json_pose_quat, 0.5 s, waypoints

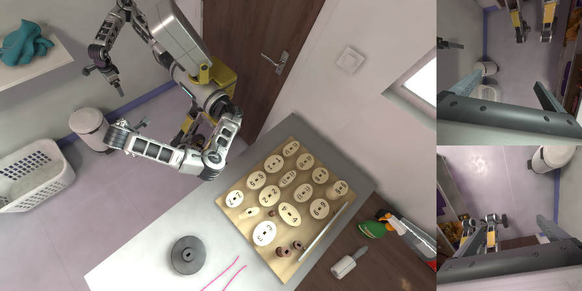R 327 -332 962, 0 0 -100, 0 -100 0, 110. L 421 70 1096, -24 -41 -88, 16 88 -46, 110. Base. Camera 477 542 1827, -35 -30 -89, -75 66 8
{"right": {"position": [0.327, -0.332, 0.962], "rotation": [0.000, -1.000, 0.000, 0.000], "gripper": 0.110}, "left": {"position": [0.421, 0.070, 1.096], "rotation": [0.098, -0.107, -0.963, 0.226], "gripper": 0.110}, "base": [0.000, 0.000, 0.000]}

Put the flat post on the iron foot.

{"left": {"position": [0.371, 0.186, 1.159], "rotation": [0.046, -0.201, -0.854, 0.478]}}
